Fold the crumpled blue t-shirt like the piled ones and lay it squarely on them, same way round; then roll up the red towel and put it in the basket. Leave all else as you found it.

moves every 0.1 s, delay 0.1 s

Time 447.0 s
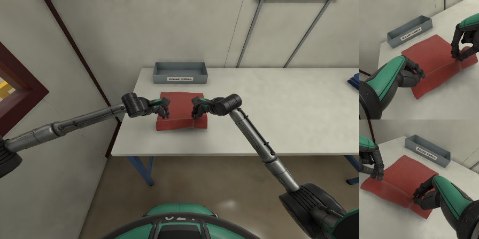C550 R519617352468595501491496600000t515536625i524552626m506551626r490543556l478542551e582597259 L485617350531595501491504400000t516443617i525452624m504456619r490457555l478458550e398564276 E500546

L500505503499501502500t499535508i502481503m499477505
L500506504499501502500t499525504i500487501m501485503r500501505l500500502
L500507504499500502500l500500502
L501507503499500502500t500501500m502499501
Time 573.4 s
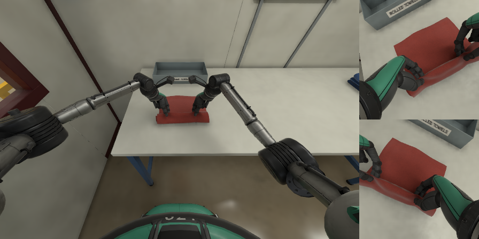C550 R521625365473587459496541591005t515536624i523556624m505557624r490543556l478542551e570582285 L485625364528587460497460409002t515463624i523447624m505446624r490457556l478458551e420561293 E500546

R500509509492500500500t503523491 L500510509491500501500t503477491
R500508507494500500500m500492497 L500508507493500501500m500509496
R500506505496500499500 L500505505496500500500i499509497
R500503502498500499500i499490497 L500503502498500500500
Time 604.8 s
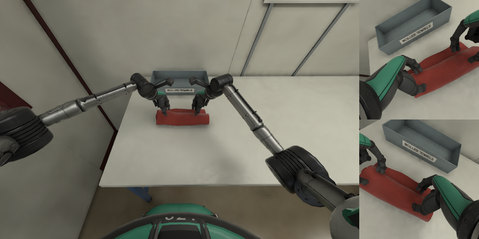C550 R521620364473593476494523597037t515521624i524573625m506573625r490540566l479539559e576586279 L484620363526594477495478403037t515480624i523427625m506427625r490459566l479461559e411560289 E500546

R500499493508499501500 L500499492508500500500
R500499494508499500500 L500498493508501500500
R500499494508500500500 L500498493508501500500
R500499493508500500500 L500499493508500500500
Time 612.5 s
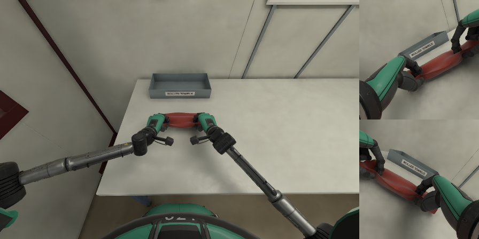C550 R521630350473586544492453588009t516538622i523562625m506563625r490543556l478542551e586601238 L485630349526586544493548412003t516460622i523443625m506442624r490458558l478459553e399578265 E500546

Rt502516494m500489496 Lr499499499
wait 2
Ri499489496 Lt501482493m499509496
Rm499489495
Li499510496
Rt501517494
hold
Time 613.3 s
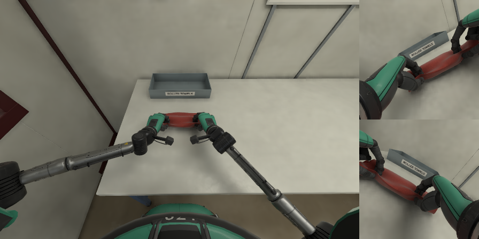C550 R521630350473586544492453588009t516538623i524562625m507563625r490543556l478542551e586601238 L485630350526586544493548412002t516460623i523443625m507443624r489457556l478458551e399578265 E500546

Lm499510496
Rm499488495
R500500501498500500500t501517493 L500499501497500500500e499495505
R500498501495500500500 L500496501495500500500e498491507
R500495500492500500500 L500493501493500500500
R500492499490500500500i498489497 L500490500491500500500
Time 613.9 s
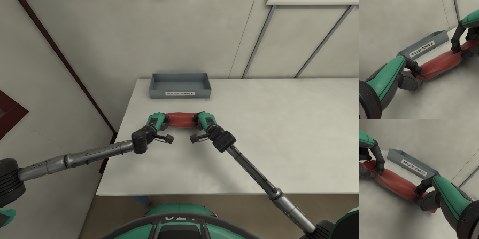C550 R521629350473587541492456589008t516539623i524561625m507561625r490543556l478542551e587600240 L485629349526587541493544411002t516460623i524443625m507443625r489457556l478458551e399576267 E500546

R500489498489500500500 L500488499488500500500
R500487499488500500500 L500487500487500500500
R500489503487500500500t502517493 L500489504487500500500
R500491509487500501500i498490496m499490496 L500491509487500500500
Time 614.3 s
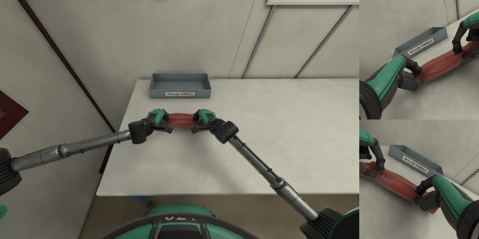C550 R522626349474593527492470595006t515538623i524560625m507560625r490543556l478542551e589598246 L485625349527593527493530405001t516460623i524444625m506444624r489457556l478458551e397570271 E500546

R500493512487501501500t502518493 L500492512487500500500
R500494512487501500500 L500493512487499500500t502481492
R500495512487501500500 L500495512487499500500
R500496513487501500500m499490496 L500496513487499500500
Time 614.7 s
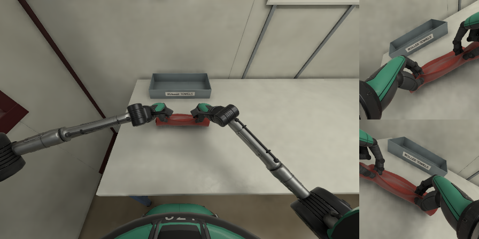C550 R521623352473596509493489599006t515538623i523559625m507559625r490543556l478542551e587595257 L485622352526596509494511401001t516461623i524444624m506444624r489457556l478458551e399565277 E500546

R500497513487501500500 L500498513487499500500
R500498513487501500500 L500499513487499500500e513491516
R500499513487501500500 L500499513487499500500e514491516
R500500513487501500500 L500499513487499500500
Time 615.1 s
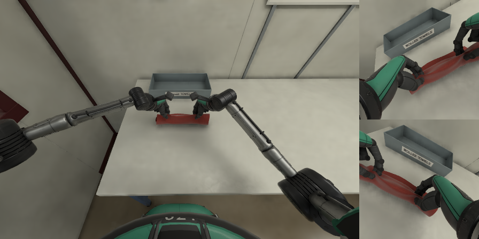C550 R521622357473596490494509599006t515538623i523558624m507558625r490543556l478542551e582592268 L485622357527596490495491401001t516461623i524444624m506445624r489457556l478458551e404562284 E500546

R501501513487501500500 L500501512487499500500
R501502512488501501500 L500503512488499500500t502480492
R500504512488501501500i499491497 L500505511488499500500i498509497
R500505512487501500500t502520492 L500505511488499500500m499508496
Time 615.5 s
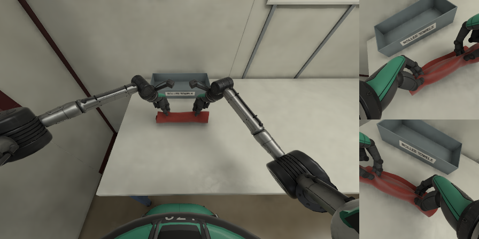C550 R522622362473592472495528596005t515537623i523558624m507558624r490543556l478542551e576587278 L485622362527592472496472404001t516461623i523444624m506445624r489457556l478458551e412560290 E500546

R500506512487501500500 L500506512487499500500
R500508512488501500500 L499508512487499500500
R500510512489501500500 L500511512489499500500i498509497
R500512511490500500500i498491497m499491496 L500513511491500501500
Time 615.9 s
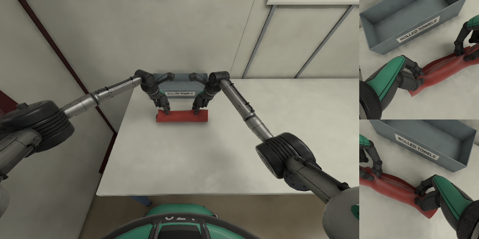C550 R521625367472585455496545589005t515537623i524557624m507558624r490543556l478542551e568579288 L485624366528585455497454411001t515462624i523445624m506445624r489457556l478458551e424559295 E500546

R500511508493500499500 L500512508493500501500m500508496
R500509505495500499500 L500509505495500501500
R500506502m499491496 L499505502
L499502501t502479491
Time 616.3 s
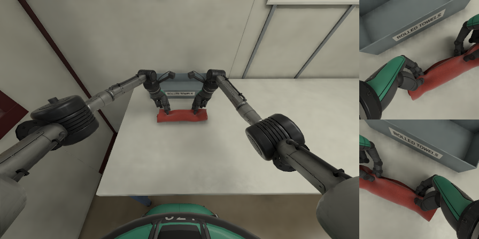C550 R521628370472579446497556583005t515537623i524557625m507558624r490543556l478542551e559570295 L485628369528579445497444417001t515462624i522445625m506445624r489457556l478458551e438559299 E500546

Li499509496m499509496
hold
Lm499508496
R501502500t502512495i499497498m499497498r500499502l500499501 Lt501488495i500502498m500502498r500501501l501501501
Rt501496500i500508501m500508501r500499504l501498505 L500500501t500505500i500490501m500490501r500501504l501502505
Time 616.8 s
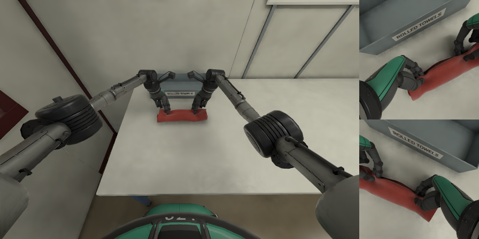C550 R521629371473579445497556583005t515537623i524557625m506557624r490543556l478542551e559569296 L485629370528579445497444417001t515462624i523445624m506445624r489457556l478458551e439559299 E500546

R501501500t500484501i500515501m500515501r501497507l501498507 L500499502t500517501i500483501m500482501r500502505l501503506
R501500501t500482501i500515501m500515501r500498507l501498506 L500498502t499519501i500483501m500483501l501502506
R500498501501500500500t499483501i500509500r500499505l500499504 L500497501501500500500t499518500i500490500r501502504
R500495500503500500500t499489500i500503500m500503500l500500502 L499495501503500500500t499511499m500497500r501502504l500500503
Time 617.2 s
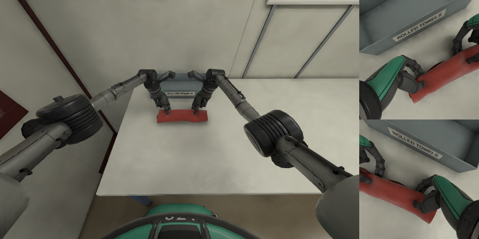C550 R521629371473579445497556583031t516525624i524571626m506571625r490540563l479539557e558568296 L485628370527579445497444417030t516475624i523429625m506429625r490459561l479461557e439558299 E500546

R501493500505500500500r500500502 L499492501505500500500t500507499r500501503
R500490501506500500500 L500490501507500500500t500502500
R500488501507499500500t500503500 L500488501508500500500t500496501r500499501
R500487501508499500500t500505500 L500487500508501499500t500495501
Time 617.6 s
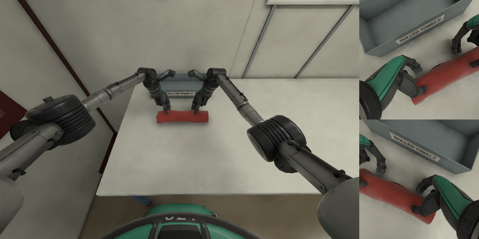C550 R521626371473582450497551586045t515514624i524574626m506574625r490540566l478539559e562572294 L485625371527583451497450414045t515486623i523426625m506426625r490461565l478461560e433558298 E500546

R500489500508499500500t500505500 L500488499508501499500t500495500
R500491499508500500500 L500491498508501500500e481496496
R501494497509500500500e515511489 L500494497508500500500t500499500
R501497495508499500500t500501500e516511487 L500496495508500499500
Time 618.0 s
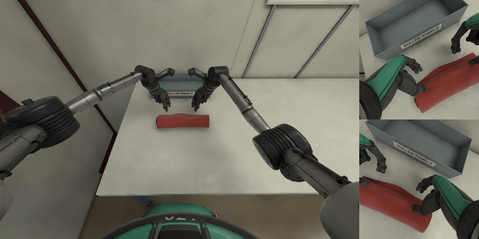C550 R521621372473588460496540592040t515519624i524574626m506574625r490540566l478539559e567577290 L485621371527588461496461408039t515480624i523426625m506426625r490460566l478461560e425558296 E500546

R500498494508499501500 L500498494508501499500
R500499494508500501500 L500499494508501500500
R500498494508500500500 L500498494508500500500
R500498494508499500500 L500499494508500500500
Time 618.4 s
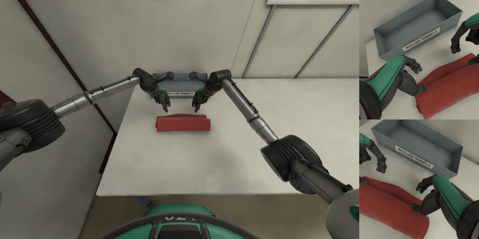C550 R521620370473592472495528596039t515520624i524574626m506574625r490540566l478539559e573582284 L485620369527592472495472404039t515480624i523426625m506426625r490460566l478461560e417558293 E500546

R500499494509499500500 L500499494509501500500
R501499494508500500500 L500498494509501500500
R500499494508500500500 L500498494508500499500
R500498495508499500500 L500499494508500499500
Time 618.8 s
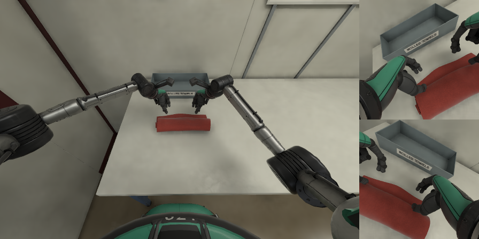C550 R522620368473595483494516599039t515520624i524574626m506574625r490540566l478539559e577586279 L485620367527595484495485401039t515480624i523426625m506426625r490460566l478461560e411559290 E500546

R500499495508499500500 L500500494508501500500
R500499494508500500500 L501499494508501500500
R500500494509500500500 L500500493508500500500
R500501494509499500500 L500500493508500500500
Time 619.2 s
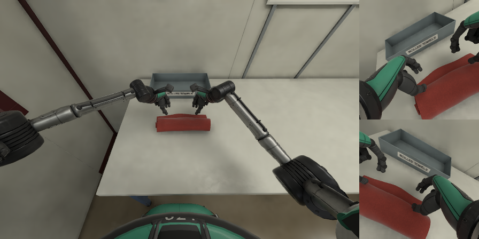C550 R522620366473596495494503600039t515520624i524574626m506574625r490540566l478539559e581589273 L485619365527596496494497400039t515480624i523426625m506426625r490460566l478461560e407560286 E500546

R500501494508499500500 L500501494508500501500e493502494
R500501494508500500500 L501501494509501501500
R501502495508500499500 L500501495509501501500
R500501495509500499500 L500501494508500500500i500501500
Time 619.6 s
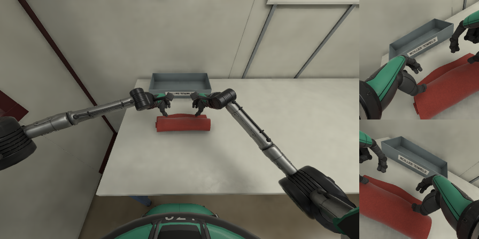C550 R522620364473596507493491599039t515520624i524574626m506574625r490540566l478539559e584592267 L485619363526596508493510401039t515480624i523426625m506426625r490460566l478461560e404561283 E500546

R500501494509500500500 L500502494508500500500
R500501494508500500500 L500502494508500500500
R500502495508500499500 L500502494508500500500
R500502495508500499500 L501502494508500500500
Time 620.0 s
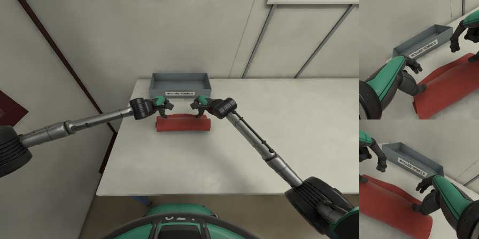C550 R522620362474595519493478597039t515520624i524574626m506574625r490540566l478539559e586594261 L485620361526595520493522403039t515480624i523427625m506426625r490460566l478461560e401565279 E500546

R500501495508499500500 L500501494508500501500
R500501495507499500500 L500501495507500501500
R500501496505500500500 L500501496505500500500
R500500498503500500500 L500501498503500500500
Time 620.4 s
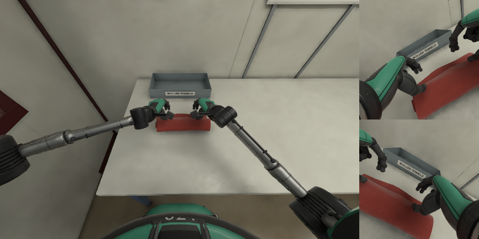C550 R522621361474592530492467594039t515520624i524574626m506574625r490540566l478539559e587596255 L485620359525592530493533406039t515480624i523427625m506426625r490460566l478461560e400568276 E500546

R499500499 L500500499502500500500
hold
hold
hold
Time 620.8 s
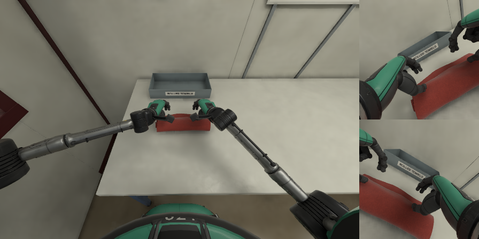C550 R522621360474591532492465593039t515520624i524574626m506574625r490540566l478539559e587597254 L485621359525591534493536407039t515480624i523427625m506426625r490460566l478461560e400569275 E500546

R500500498t500498500i500502500m500502500 L500500498t500502500i500497500m500498500
R500500496 L500500495499500500500
R500500493 L500500492498500500500
R500499491499500499500 L500500490e496495499
R500500489498500499500 L500500489498501500500e495495498
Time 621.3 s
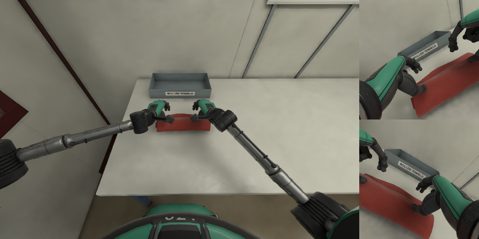C550 R521621358474591532492465593043t515518624i524576626m506576625r490540566l478539559e587597253 L485621357525591532493535407043t515482624i523424625m506424625r490460566l478461560e399569274 E500546

R500500488498500500500 L499499488498501500500e495497497
R500500488498500500500 L499500487498500500500
R500500488498500500500 L500500487498500500500
R500500489498500500500 L500500488498500500500
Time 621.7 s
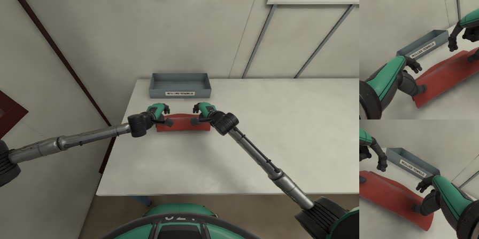C550 R522621353475592530492467594043t515518624i524576626m506576625r490540566l478539559e589597250 L485621352525592530492533406043t515482624i523424625m506424625r490460566l478461560e397568273 E500546

R500501489 L500501488498500501500
R500504489 L500504489
R500506490 L501507490499501500500
R500508492499500500500e504499494 L500508491
